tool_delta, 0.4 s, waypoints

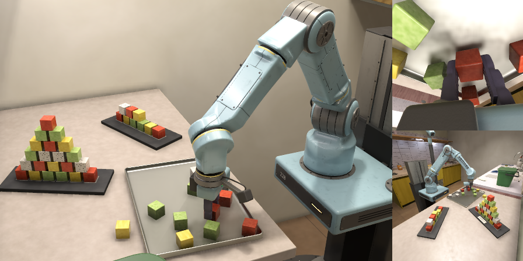R 29 628 829, -1 100 0, 40 0 91, 30. Base. Camera 1543, 0 45 89, 100 0 0

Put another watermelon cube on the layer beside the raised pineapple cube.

R539536458500500500501
